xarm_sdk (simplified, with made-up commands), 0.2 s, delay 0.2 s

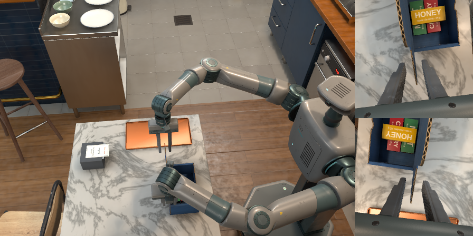R 726 -182 183, 3 17 -98, 99 -14 0, 34. L 764 85 184, -3 -17 -98, -99 14 0, 34. Base. Camera 870 715 1439, -15 -64 -75, -97 23 -1
right.set_servo_cartesian([725.8, -181.9, 183.5, 180.0, -10.1, 81.8])
right.set_gripper_position(229)
left.set_servo_cartesian([764.1, 85.5, 183.8, 179.9, -10.0, -98.1])
left.set_gripper_position(224)
base.move(0.0, 0.0, 0.0)

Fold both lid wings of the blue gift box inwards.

right.set_servo_cartesian([724.7, -180.8, 178.0, 179.9, -10.2, 81.8])
right.set_gripper_position(3)
left.set_servo_cartesian([762.7, 83.3, 178.4, 179.9, -10.0, -98.2])
left.set_gripper_position(0)
base.move(0.0, 0.1, 0.0)
